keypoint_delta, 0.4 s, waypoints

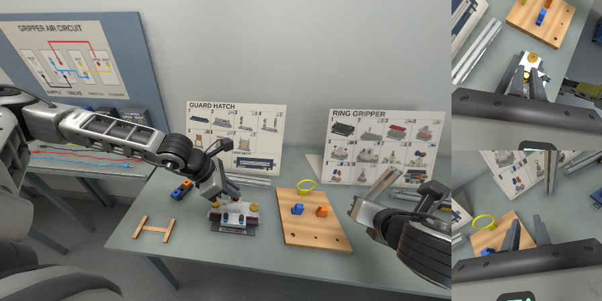R 362 350 220, 41 58 70, 86 0 -50, 24. L 28 354 267, 64 77 9, 15 0 -99, 11. Base. Head 22 38. Camera 494, 0 61 79, 100 0 0

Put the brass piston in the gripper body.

L499514500500499510503499489 B500500500
